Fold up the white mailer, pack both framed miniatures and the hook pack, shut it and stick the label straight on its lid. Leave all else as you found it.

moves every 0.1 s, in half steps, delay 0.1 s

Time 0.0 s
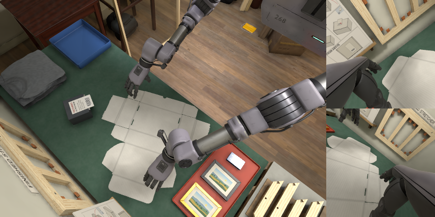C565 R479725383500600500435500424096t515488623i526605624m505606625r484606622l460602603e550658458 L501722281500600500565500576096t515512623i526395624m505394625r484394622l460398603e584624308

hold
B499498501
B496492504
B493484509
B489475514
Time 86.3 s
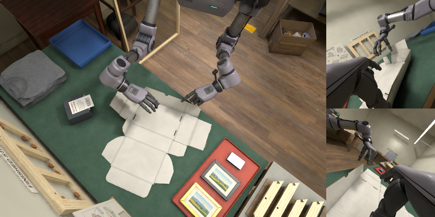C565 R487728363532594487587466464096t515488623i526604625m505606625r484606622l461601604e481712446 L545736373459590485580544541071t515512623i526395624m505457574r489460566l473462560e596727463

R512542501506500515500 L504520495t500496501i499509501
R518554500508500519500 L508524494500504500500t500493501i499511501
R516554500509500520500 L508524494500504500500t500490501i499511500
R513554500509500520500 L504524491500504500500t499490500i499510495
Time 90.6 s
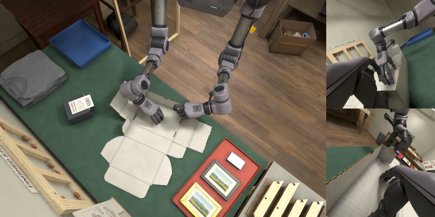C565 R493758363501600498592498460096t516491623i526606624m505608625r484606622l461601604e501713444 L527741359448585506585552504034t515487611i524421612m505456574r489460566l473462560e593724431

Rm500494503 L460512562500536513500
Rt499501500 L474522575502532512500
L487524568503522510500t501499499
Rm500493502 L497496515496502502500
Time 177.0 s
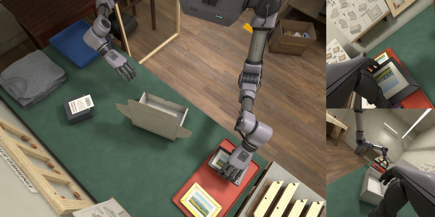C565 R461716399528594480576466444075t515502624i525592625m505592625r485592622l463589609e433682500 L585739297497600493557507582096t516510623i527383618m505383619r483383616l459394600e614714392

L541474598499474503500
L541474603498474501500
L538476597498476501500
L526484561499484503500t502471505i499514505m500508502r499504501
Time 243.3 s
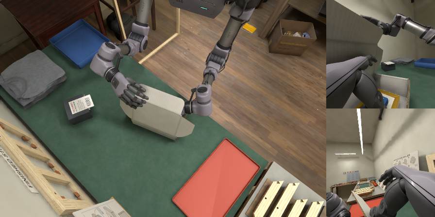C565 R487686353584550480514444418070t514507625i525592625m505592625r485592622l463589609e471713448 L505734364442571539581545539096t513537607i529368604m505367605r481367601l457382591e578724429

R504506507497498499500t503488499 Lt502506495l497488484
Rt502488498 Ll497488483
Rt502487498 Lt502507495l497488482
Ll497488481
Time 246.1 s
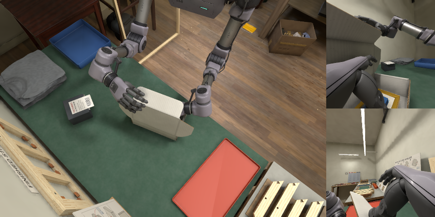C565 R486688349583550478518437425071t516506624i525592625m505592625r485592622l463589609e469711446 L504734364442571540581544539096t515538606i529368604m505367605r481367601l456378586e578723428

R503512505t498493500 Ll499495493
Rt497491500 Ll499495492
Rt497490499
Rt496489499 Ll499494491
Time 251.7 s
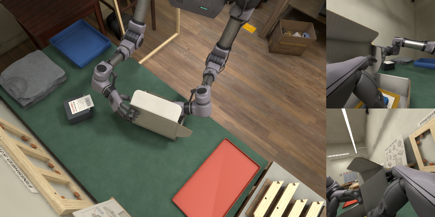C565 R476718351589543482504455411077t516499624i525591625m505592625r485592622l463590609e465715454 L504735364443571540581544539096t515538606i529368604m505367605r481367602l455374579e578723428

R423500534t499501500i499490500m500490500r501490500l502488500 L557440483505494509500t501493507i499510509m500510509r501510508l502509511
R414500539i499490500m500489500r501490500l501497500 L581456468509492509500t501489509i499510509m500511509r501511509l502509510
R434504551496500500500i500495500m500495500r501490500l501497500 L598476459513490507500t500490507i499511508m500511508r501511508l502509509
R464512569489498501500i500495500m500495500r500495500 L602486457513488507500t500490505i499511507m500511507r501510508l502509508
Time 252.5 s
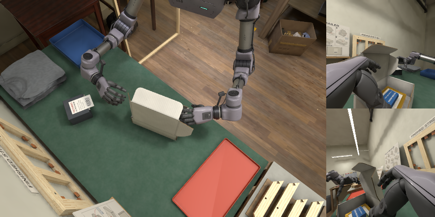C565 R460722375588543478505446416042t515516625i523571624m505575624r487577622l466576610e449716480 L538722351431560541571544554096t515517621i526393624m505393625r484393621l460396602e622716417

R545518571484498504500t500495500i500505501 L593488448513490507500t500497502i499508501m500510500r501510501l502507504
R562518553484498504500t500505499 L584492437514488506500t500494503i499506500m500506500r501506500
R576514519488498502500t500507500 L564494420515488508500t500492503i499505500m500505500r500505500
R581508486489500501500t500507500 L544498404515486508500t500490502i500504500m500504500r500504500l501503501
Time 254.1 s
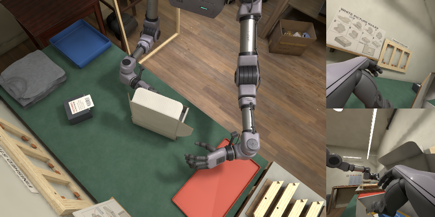C565 R504732374586542471510431429042t515519624i523576625m505576625r487577622l466576610e488727479 L540720303418542538554537576076t515499624i525408625m505408625r485407622l462408608e599689379

hold
L500502500
hold
R499500498
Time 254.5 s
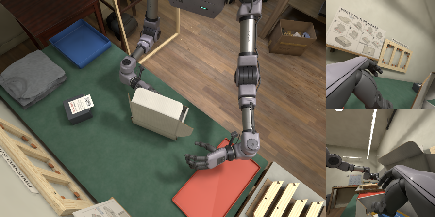C565 R504731374586542471510431429042t515519624i523576625m505576625r487577622l466576610e488727479 L540720303418542538554537576076t515499624i525408625m505408625r485407622l462408608e599689379

hold
hold
hold
R499506503 L484500508
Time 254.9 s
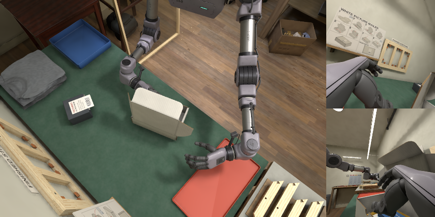C565 R504731374586542471510431429042t515519624i523576625m505576625r487577622l466576610e488727479 L540720303418542538554537576076t515499624i525408625m505408625r485407622l462408608e599689379

R499514503 L470498516
R497520504 L459500522
R497520504 L461500521
R499520503 L460498519
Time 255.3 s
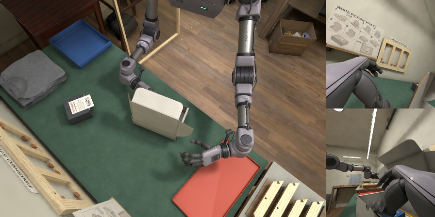C565 R504735375586542471510430429041t516519624i523576625m505576625r487577622l466576610e487727480 L533720306418542538554537576076t515499624i525408625m505408625r485407622l462408608e597696384

R499520503t499498500 L467498520
R500516504 L487502527500502500500
R502512504t496493501 L509504534500504500500
Rt494490501 L520504537500504500500
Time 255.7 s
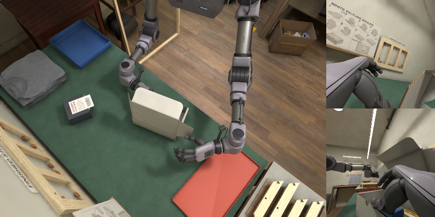C565 R503736375586543471510431429036t519525624i523576625m505576625r487577622l466576610e487727480 L529720312418542539555537575076t515499624i525408625m505408625r485407622l462408608e598702389

Rt494489501 L516502539498506501500
Rt493488500 L513502541496508502500
Rt492486500 L508502541495510503500
Rt492485500 L500502543495510503500
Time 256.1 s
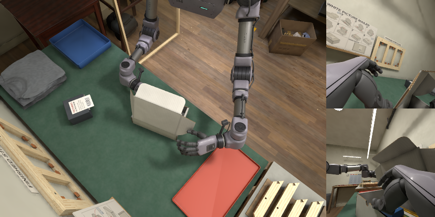C565 R503736375586543471510431428037t518524624i523576625m505576625r487577622l466576610e487727480 L532720319420543542558540571074t514497624i525408625m505408625r485407622l462408608e602706395

Rt491484500 L491502543496510505500t501503500
Rt491484500 L482500543497508504500t502504500
Rt490483500 L478500539497508504500
Rt490482500 L471498536496506502500t503503500
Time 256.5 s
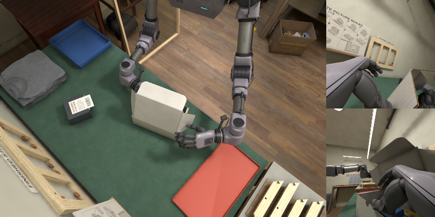C565 R503736374586543471510431428038t518523624i523576625m505576625r487577622l466576610e487727480 L530720326421543545561543567075t513498624i525408625m505408625r485407622l462408608e603709398

Rt489481500 L468496533499506503500t504503500
L463494529499506503500
Rt489480499 L465496523498504501500t504501500
Rt489479499 L475496513498502501500
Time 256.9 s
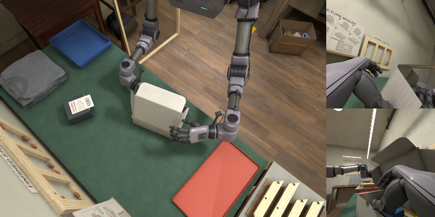C565 R503736374586542471510431429038t517522624i523576625m505576625r487577622l466576610e487727480 L523719332423543548564545562079t514502624i525408625m505408625r485407622l462408608e599712401

Rt489478499 Lt504498500
hold
Rt488477498 L497502504t503497500
hold
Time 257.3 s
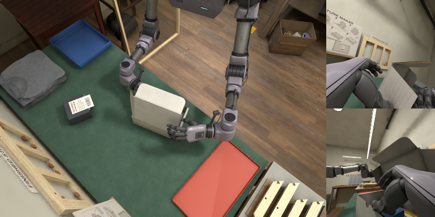C565 R503735374586542471510431428039t516521624i523576625m505576625r487577622l466576610e487727480 L522719333423543548564545562078t516501624i525408625m505408625r485407622l462408608e598712401

Rt488477498 Lt502497501
Rt488477498 Lt501498501
Lt501498501
hold
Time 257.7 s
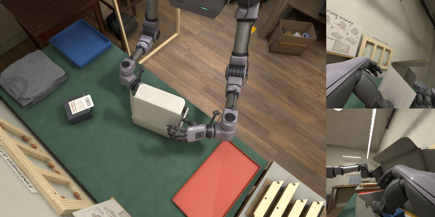C565 R503735374586542471510431428041t516519625i523576625m505576625r487577622l466576610e487727480 L522719333423543548564545562076t516499625i525408625m505408625r485407622l462408608e598712401

Rt488477497 Lt500498500
Rt488476497
Rt487476497
Rt488478496 Lt500499500
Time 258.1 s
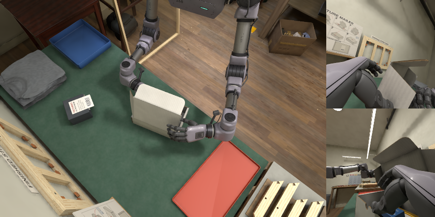C565 R504735374586542471510431428042t516519625i523576625m505576625r487577622l466576610e487727480 L522719333423543548564545562075t516498624i525408625m505408625r485407622l462408608e598712401

Rt488480497
Rt488481497
Rt488484497 L503502501t499499500i500502500m500503500r500503500l502508502
Rt489485497 L518500491i499506500m500506500r501506500l502511502
Rt489485497 L534498479t499500500i499509500m500509500r501509500l503512501
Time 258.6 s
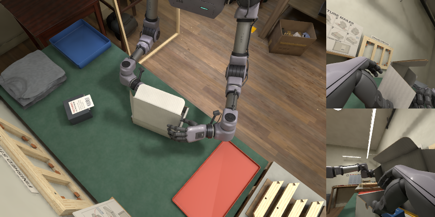C565 R504735374586543471510431428039t516522623i523576625m505576625r487577622l466576610e487727480 L522719332423543548564545562074t516499624i524409625m505409625r485409622l463413609e598712401

Rt489485498 L543496475i499510500m500510500r501510500l501505500
R494508510 L538494478i499510500m500510500r501510500l501504500
R477476517499500498500 L522494486t500490500i500502500m500501500r500504500l500499500
R453452527502500499500 L506492494t501475499i500507499m500502499r500503500l500501500
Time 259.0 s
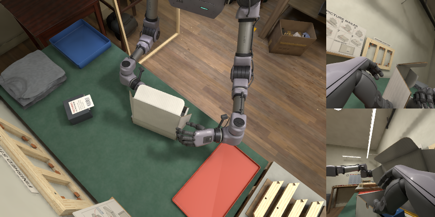C565 R502733375586543471509432428044t510517622i523576625m505576625r487577622l466576610e486727481 L531717327423543548564545562060t515496624i523422626m505421625r486422622l465422610e603708396

R420456538505500497500 L497490499t500499500i500501500m500501500r500501500l500499500
R404474542507500496500t506505502 L501490497t500505500i500502500m500504500r500502500l500502500
R397488546509500495500t509509503 L503490496t500506500
R395490545509500495500 L502490499t500495500
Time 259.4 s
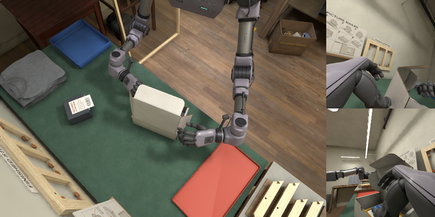C565 R484727384586543473508435424048t511513623i523576625m505576625r487577622l466576610e466725490 L531715327423543548564545562052t515491625i523424625m505424625r487423622l466422610e603707396

R394488536510500497500 L500490500t500494500
R399480515512500496500 L501492497t500494500
R415468473513502495500t501501500 L502492495t500491499i500504500m500502500
R432458432515502494500 L502490495t500499500i500501500m500500501
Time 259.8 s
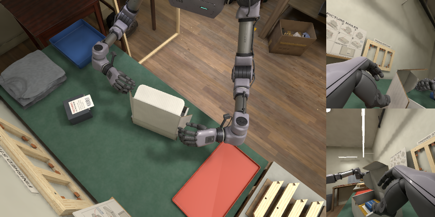C565 R463723386587543476506442419043t515517624i523576625m505576625r487577622l466576610e448717492 L531713326423542548564545562043t515483624i523425625m505425625r487423622l466423610e603707395

R449454409516502496500 L504488495t500499500i500499500m500499500
R457454403516502496500 L503488496t500501500m500499500
R466456402516502496500 L501490497
R486460406514502497500 L501492497
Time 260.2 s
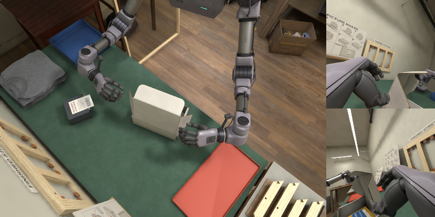C565 R455714370588542479504450414043t515518624i523576625m505576625r487577622l466576610e446713475 L531711326423542548564545562043t515482624i523424625m505424625r487423622l466423610e604707395

R528474412 L503490496
R559490432 L504492498
R548500463502500499500 L504496500
R520500487
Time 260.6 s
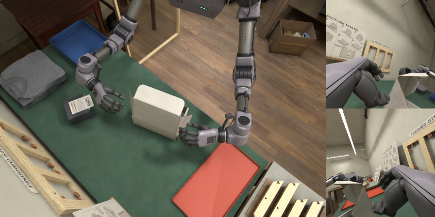C565 R462709353589542482503455411043t515518624i523576625m505576625r487577622l466576610e453710455 L532709325423543548564545562043t515482624i523424625m505424625r487423622l466423610e604706394

hold
hold
hold
hold
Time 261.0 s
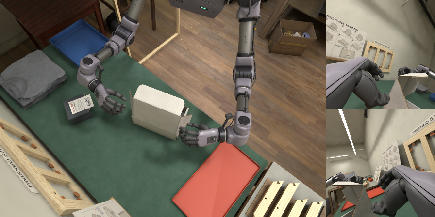C565 R462709353589542482503455411043t515518624i523576625m505576625r487577622l466576610e453710455 L532709325423542548564545562043t515482624i523424625m505424625r487423622l466423610e604706394

R510504510496500502500 L499504514498500501500
R520506521494498501500 L500506530497502504500
R527510529494498501500 L500510538496504505500
R528510526496498500500 L499510537495504503500
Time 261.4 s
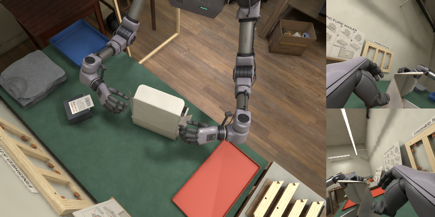C565 R465711357589542481504452412043t515518624i523576625m505576625r487577622l466576610e455713459 L532710330423542548564548561043t515482624i523424625m505424625r487423622l466423610e606709398

R528506514 L487506527496502502500
R532502501498498501500 L477502521
R535502493498498501500 L470502520498500501500
R535502493496498500500 L470502520496502502500
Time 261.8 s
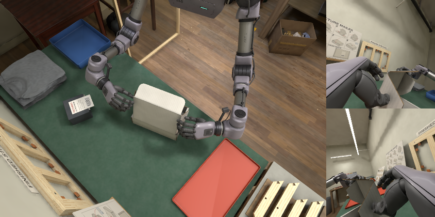C565 R472711358589542481505451413043t515517624i523576625m505576625r487577622l466576610e460715460 L528711335423542548564549559044t515483624i523424625m505424625r487423622l466423610e605712402

R531512511489496501500 L486512528492504506500
R524520528484492504500 L504522537487508509500
R521530539482492505500 L514528543485508510500
R518530538481492503500 L514530540483510511500t500500501
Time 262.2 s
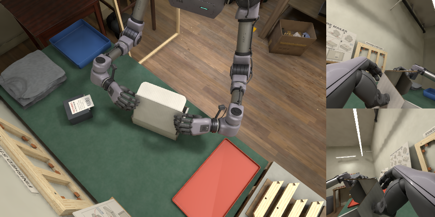C565 R476715362588543481510443419043t515518624i523576625m505576625r487577622l466576610e462718464 L527715341423543548564557552043t515482624i523424625m505424625r487423622l466423610e606714406

R516532534482490505500 L512532535482510509500
R513532529482490509500 L509534529480510506500
R513534525483490511500i500499500 L508532528481508503500t501500500
R512534523486490512500 L507532526480508501500
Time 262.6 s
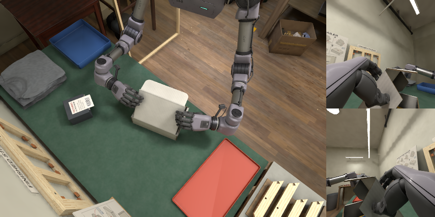C565 R479721368587545481519434428043t515518624i523577625m505576625r487577622l466576610e462719468 L529721348424545547564566539044t515482625i523424625m505424625r487423622l466423610e608716409

R512534518487490514500i500498500 L507534521480510501500
R510534515487490514500 L504534516480510501500
R508536514485490515500t501501500 L505536513482510500500
R507534512486490512500t501501501 L505534513482510500500
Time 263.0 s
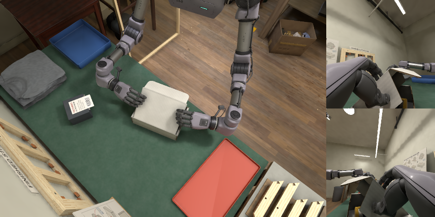C565 R481728372584551482529430435044t515517624i523577625m505576625r487577622l466576610e463720468 L531728351427551545565571527044t516483625i523424625m505424625r487423622l466423610e607716409

R505524509491494509500 L503522510
R504508503497498504500i500497500 L500508504496502500500
hold
Rt501502500 Lt500499499
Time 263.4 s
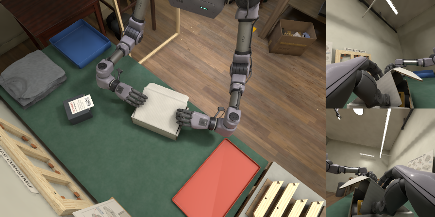C565 R481732373582554483535428440044t515517625i523576625m505576625r487577622l466576610e464720468 L531732353428554544566572519044t515483625i523424625m505424625r487423622l466423610e606716409

R496498502502502499500t501500499i500499500m500501500r500501500l500502500 L502496499i500502500m500501500r500502500l500501500
R472488508506506499500t501496499i500504500m500505500r500504500l499505500 L520486491t500494499r500505500l501504500
R448480514514512497500t501492499i501508500m500508500r499508500l499506500 L541474483t501491500i500504500m500502500r500505500l501506500
R451486510522520495500t500489500i501511500m500510500r499510500l498509500 L550466480
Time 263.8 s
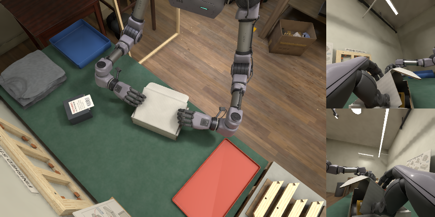C565 R478730374582554482533430437049t516515624i523578625m505579625r486579622l465580610e462720469 L534730351428554544566572519041t515481624i523424625m505425625r487427622l466426610e607716409

R474498502528528494500t499489500i501511500m500510500r499511500l498510499 L550462483497498499500t500502501i500501500r500498500l500498500
R492508498533532494500t499489500i501511500m500511500r499510499l498509498 L543454491492492502500
R498510496533532494500t500489500i501510500m500511500r499510499l498508497 L530446500487488505500m500499500r500497500
R498510496528526494500t500489500i501508500m500511500r499510500l498508497 L511452508485486506500t500502500
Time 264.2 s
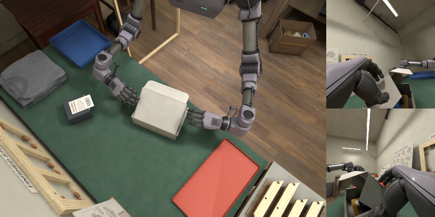C565 R472730374580556477514446417080t515499624i525595626m505595625r485594622l462593608e461722478 L544719349426555538565574518039t515480625i523426625m505426625r487426622l466425610e620712408

R496504497514514497500t500490499i501510499m500511500r499510500l498508496 L501474506
Rt500493499i501508499m500508500l499506497
R500500500r500505500
R502500499500500500500l499503498
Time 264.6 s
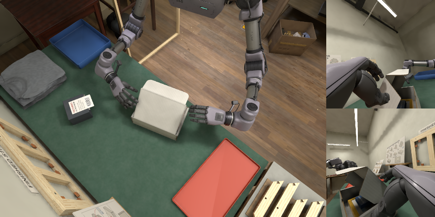C565 R472731374579556476508452413096t515489623i526605625m505606625r484605622l461601604e463722480 L544716349424556533563576518041t515481625i523426625m505425625r487425622l466425610e624712410

hold
R500500500t500499500
hold
R500500500
R502502499506506499500 L499492503496496502500
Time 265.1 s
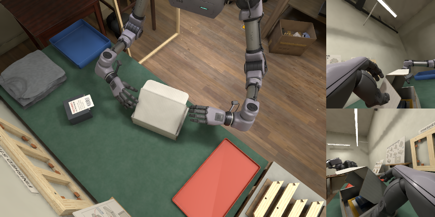C565 R472731374579556476507452413096t515488623i526604625m505606625r484606622l461599605e463723480 L544716349424556533563576518041t515481625i523426625m505425625r487425622l466425610e624712410

R501506497514514497500 L499478507490492503500
R501508497519518497500 L501470511488490504500
R501508497519518497500 L499470512488490504500
R501506497517516498500 L497474511488490504500
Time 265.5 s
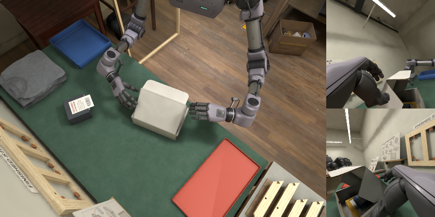C565 R472732373578557474497462407096t515488623i526604625m505606625r484606622l461599605e467724481 L544711351421556524560578516041t515481625i523426625m505425625r487425622l466425610e629711413

R501506497517514498500 L496474509488490504500
R501508497517516498500 L496474509491490505500
R501508497516516496500 L496474509491490505500
R501506497516516496500 L496476509490492503500
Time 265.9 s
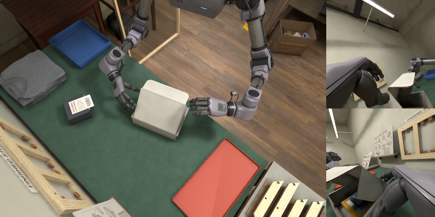C565 R472734372576559472486474405096t515488623i526604625m505606625r484606622l461599605e472725482 L543706352418555514557581515041t515481625i523426625m505425625r487425622l466425610e634710416

R500506496517516498500 L496474509488492504500
R502506495517516498500 L496474509488490504500
R503506496516514496500 L497476511491490505500
R501506497517514498500 L497476511491490505500
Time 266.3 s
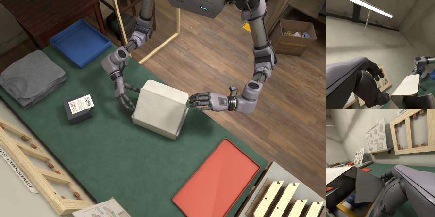C565 R472735372574561471475484404096t515488623i526604625m505606625r484606622l461599605e477726481 L542701353416554505555583512041t515481625i523426625m505425625r487425622l466425610e637709418

R501506497517516498500 L496474509490492503500
R501506497517516498500 L496474509488492504500
R501508497516514496500 L496476509490490503500
R501506497516514496500 L494476510491490505500
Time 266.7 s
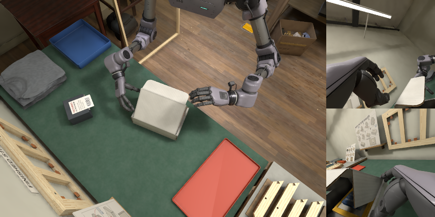C565 R472736371572563471464498407096t515488623i526604625m505606625r484606622l461599605e484727478 L541695355415552495552585509041t515481625i523426625m505425625r487425622l466425610e642707421

R500506496517514498500 L496474509490490503500
R501504497513512500500 L498482508492494502500
R501502497 L500490504495496503500
hold
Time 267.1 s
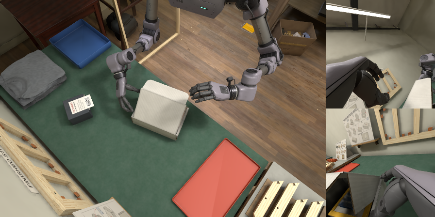C565 R472737371571564470456507410096t515488623i526604625m505606625r484606622l461599605e488726476 L540691356414550488550587507041t515481625i523426625m505425625r487425622l466425610e644706422

R500500500500500500500
R500500500 L499500498
hold
hold
R504502498 L490510512
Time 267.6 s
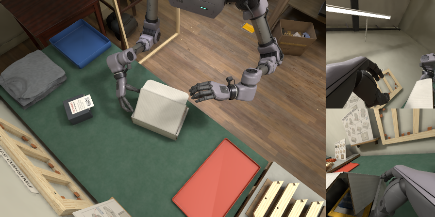C565 R472737370571564470456507410096t515488623i526604625m505606625r484606622l461599605e488726475 L540691356414550487549587507041t515481625i523426625m505425625r487425622l466425610e644706422

R510508497 L476524531
R514512497 L464534547
R514514497 L460536548500502500500
R512512496 L447526544
